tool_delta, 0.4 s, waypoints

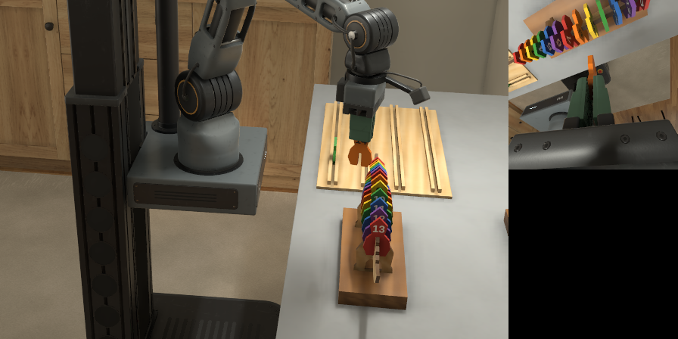R 204 614 1346, 0 100 0, -35 0 -94, 6. Base. Camera 888, 1 46 89, 100 -2 0

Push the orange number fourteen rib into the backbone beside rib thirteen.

R544618535500500474495
